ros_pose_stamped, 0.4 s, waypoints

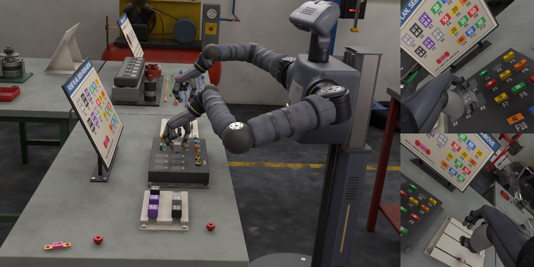R 480 -320 983, 0 0 -100, 100 -7 0, 23, tips 14 28 124, 24 66 125, 6 65 125, -10 40 66, -22 39 60. L 532 -23 902, 0 0 -100, -100 8 0, 25, tips 15 -27 124, 24 -67 125, 6 -67 125, -10 -42 56, -22 -42 51. Base. Camera 672 1611 1554, -13 -93 -35, -99 12 5
right_pose: {position: {x: 0.4801, y: -0.3199, z: 0.9827}, orientation: {x: -0.732, y: -0.681, z: 0.000, w: 0.001}}
right_gripper: {position: 0.0229}
right_thumb: {thumb_x: 0.0145, thumb_y: 0.0279, thumb_z: 0.1240}
right_index: {index_x: 0.0236, index_y: 0.0662, index_z: 0.1255}
right_middle: {middle_x: 0.0060, middle_y: 0.0654, middle_z: 0.1248}
right_ring: {ring_x: -0.0097, ring_y: 0.0401, ring_z: 0.0661}
right_little: {little_x: -0.0215, little_y: 0.0388, little_z: 0.0598}
left_pose: {position: {x: 0.5317, y: -0.0225, z: 0.9022}, orientation: {x: -0.680, y: 0.733, z: 0.003, w: 0.000}}
left_gripper: {position: 0.0248}
left_thumb: {thumb_x: 0.0152, thumb_y: -0.0271, thumb_z: 0.1240}
left_index: {index_x: 0.0239, index_y: -0.0669, index_z: 0.1249}
left_middle: {middle_x: 0.0061, middle_y: -0.0667, middle_z: 0.1252}
left_ring: {ring_x: -0.0101, ring_y: -0.0420, ring_z: 0.0564}
left_little: {little_x: -0.0219, little_y: -0.0419, little_z: 0.0511}
base: {forward: 0.0000, left: 0.0000, turn_left: 0.000}

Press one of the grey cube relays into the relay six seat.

right_pose: {position: {x: 0.4803, y: -0.3190, z: 0.9822}, orientation: {x: -0.732, y: -0.681, z: 0.000, w: 0.001}}
right_gripper: {position: 0.0225}
right_thumb: {thumb_x: 0.0146, thumb_y: 0.0279, thumb_z: 0.1240}
right_index: {index_x: 0.0235, index_y: 0.0654, index_z: 0.1254}
right_ring: {ring_x: -0.0097, ring_y: 0.0410, ring_z: 0.0655}
right_little: {little_x: -0.0216, little_y: 0.0388, little_z: 0.0584}
left_pose: {position: {x: 0.5305, y: -0.0324, z: 0.8942}, orientation: {x: -0.679, y: 0.734, z: 0.001, w: 0.000}}
left_gripper: {position: 0.0100}
left_thumb: {thumb_x: 0.0165, thumb_y: -0.0467, thumb_z: 0.1182}
left_index: {index_x: 0.0226, index_y: -0.0575, index_z: 0.1223}
left_middle: {middle_x: 0.0062, middle_y: -0.0561, middle_z: 0.1214}
left_ring: {ring_x: -0.0106, ring_y: -0.0417, ring_z: 0.0568}
left_little: {little_x: -0.0216, little_y: -0.0421, little_z: 0.0508}
base: {forward: -0.0002, left: 0.0000, turn_left: 0.000}
